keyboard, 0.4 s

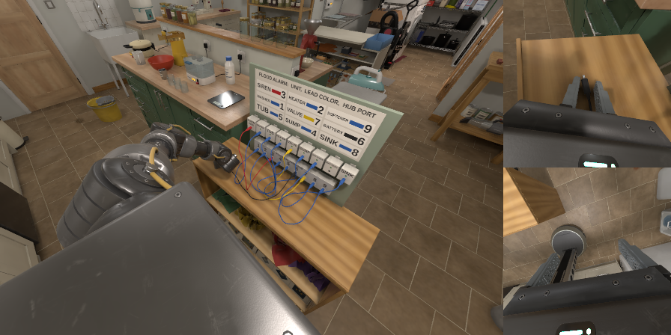R 510 302 -136, 0 100 0, 67 0 -74, 110. L -161 729 731, -29 64 71, 92 0 38, 27. Base. Head 48 47. Camera 745, 0 73 68, 100 0 0

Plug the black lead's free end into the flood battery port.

L> x27
